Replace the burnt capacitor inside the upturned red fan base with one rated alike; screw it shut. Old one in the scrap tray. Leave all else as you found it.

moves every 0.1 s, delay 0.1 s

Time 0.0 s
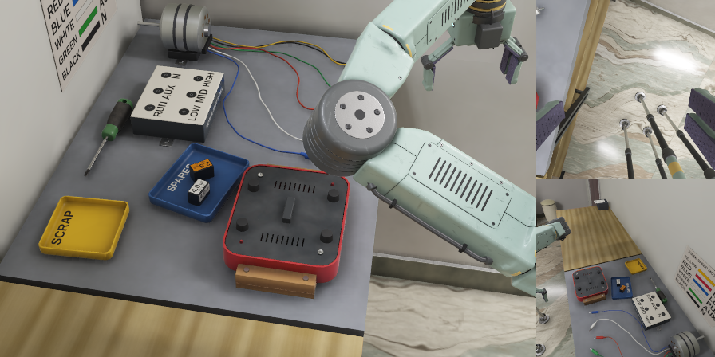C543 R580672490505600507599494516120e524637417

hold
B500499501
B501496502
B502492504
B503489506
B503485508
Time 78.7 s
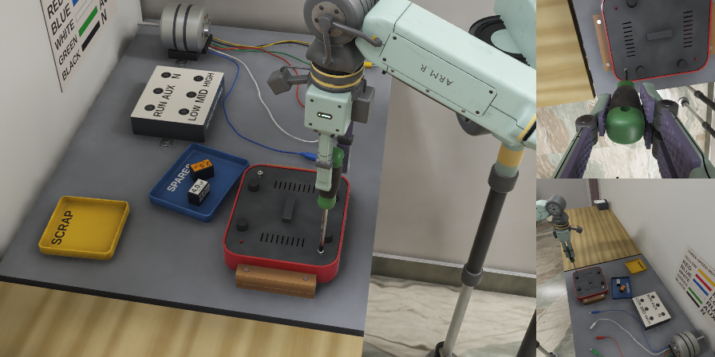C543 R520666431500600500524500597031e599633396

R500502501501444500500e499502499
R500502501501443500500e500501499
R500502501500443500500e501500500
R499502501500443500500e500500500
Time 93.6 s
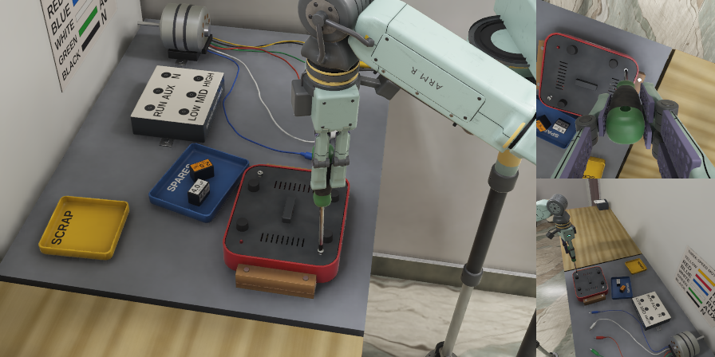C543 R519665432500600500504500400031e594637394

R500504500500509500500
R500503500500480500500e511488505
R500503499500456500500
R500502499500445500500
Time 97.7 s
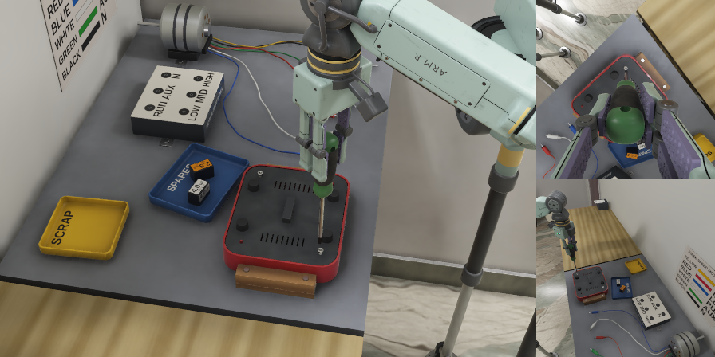C543 R519660433499600500420500440031e594633396

R471493522496538502500e461498502
R467500526495544503500e463493506
R465502527495546503500e463494508
R466501527494546502500
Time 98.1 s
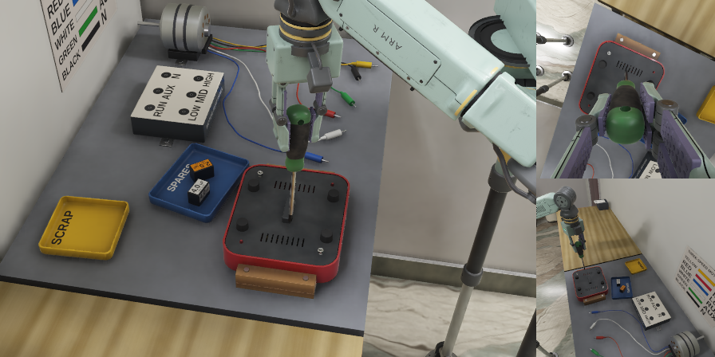C543 R508656441496600496401495486031e579631397

R466502526493546502500
R465502526492547501500
R465502526492546501500
R465502526491546500500e465496518
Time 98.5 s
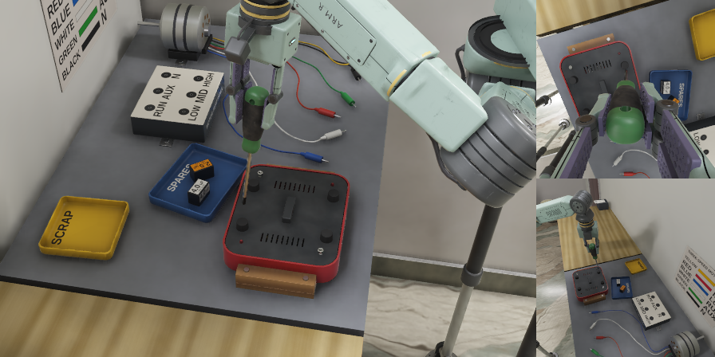C543 R495657451490599492411495544031e560632402

R465502526490546500500e470492520
R465502526489546499500
R465502526489545498500
R464503525489545497500
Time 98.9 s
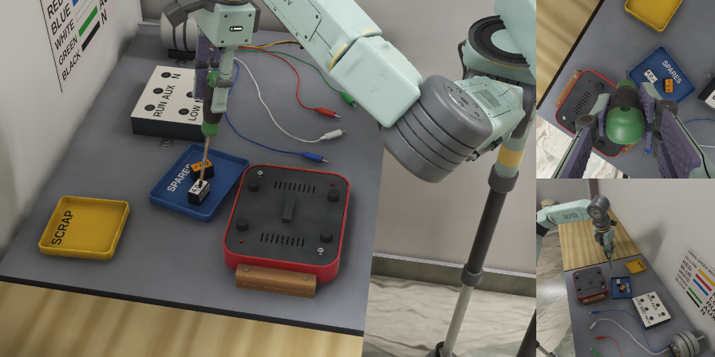C543 R478658464484598486466508594031e545631410

R464502525488545497500
R464502526487545497500
R464503526487545497500
R464503525486544496500
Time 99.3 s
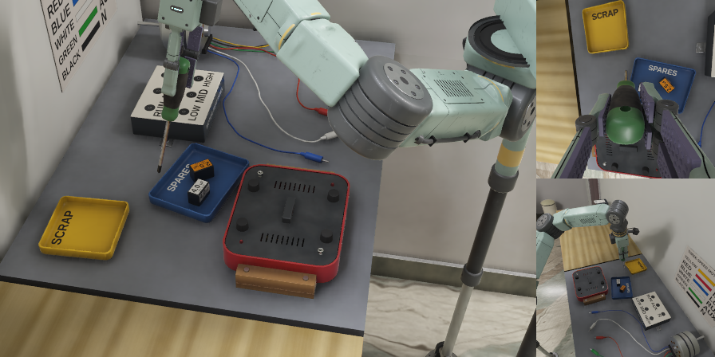C543 R463659475478596481531525592031e531631421

R463503526485544495500
R463502527484545495500
R463503526484544494500
R463505526483543494500
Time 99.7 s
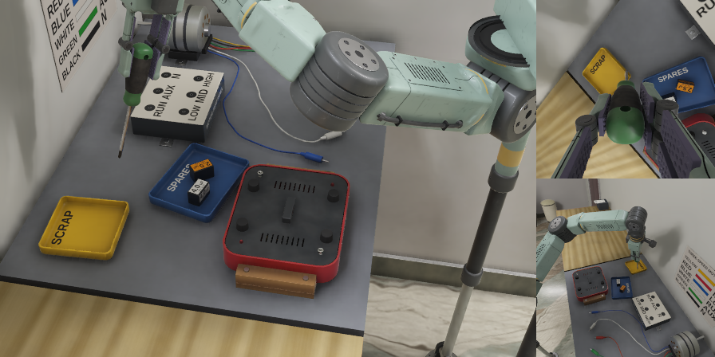C543 R448660486473593477580535548031e520631435

R464511525483541494500
R473525519487531495500
R483540511491520497500
R492542504496509499500
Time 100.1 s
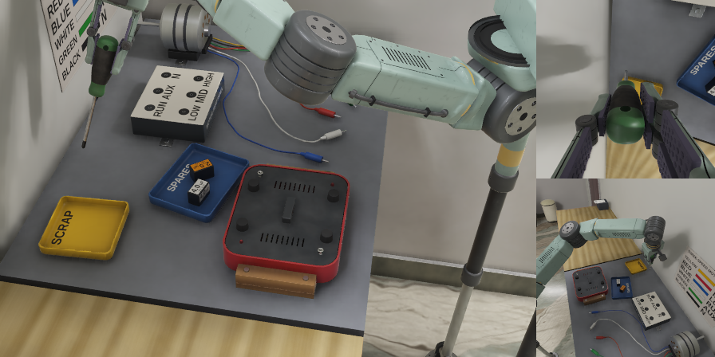C543 R434666496468591473595531489031e512633448

R497536501e495520492
R500525499
R500516500
R500508504500500499500
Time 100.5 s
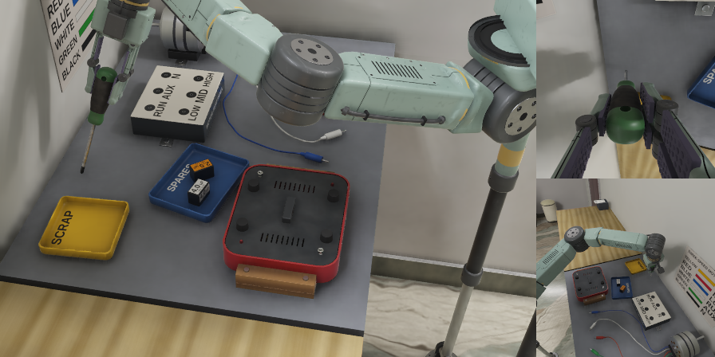C543 R432681497466590472594529480031e510641446

R500506510500500498500
R498509519501501496500
R497514527503501494500
R495520531504501493500
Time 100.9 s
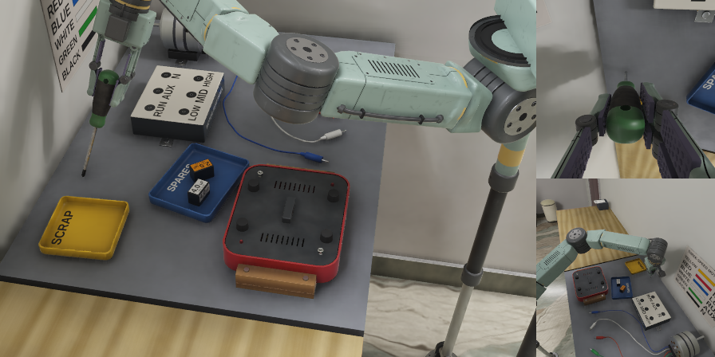C543 R431683501467590470594527480031e508642450

R495524532505501492500
R494525526504501493500
R495525524503501493500
R495527522502500493500
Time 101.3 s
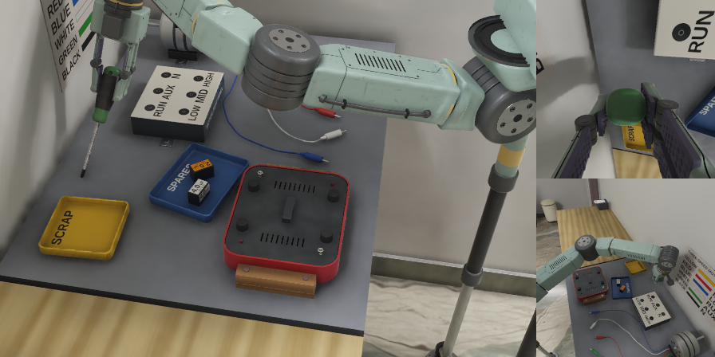C543 R429691513475593473596519479031e503646462

R495529520502500493500
R496531517502500493500
R496531514502500494500
R497529510502500495500
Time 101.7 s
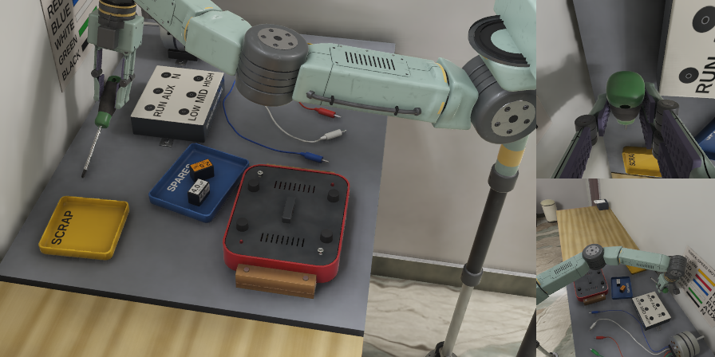C543 R427702522484595475597511479031e500653473

R498525507502500496500
R498519505502500497500
R499514504502500497500
R499508502
